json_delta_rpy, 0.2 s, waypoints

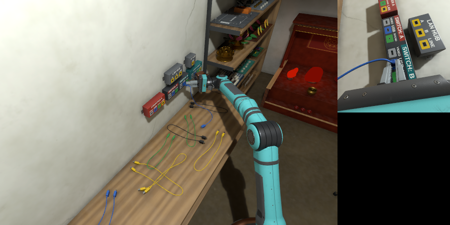R 897 -416 255, 71 70 0, 0 0 100, 11. Camera 213 448 1037, 52 -51 -68, -74 -68 -6

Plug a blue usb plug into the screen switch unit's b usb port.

{"arm": {"position": {"x": -0.7, "y": -0.1, "z": 1.0}, "rotation": {"roll": 0.0, "pitch": 0.0, "yaw": 0.1}, "grip": 0.19}}
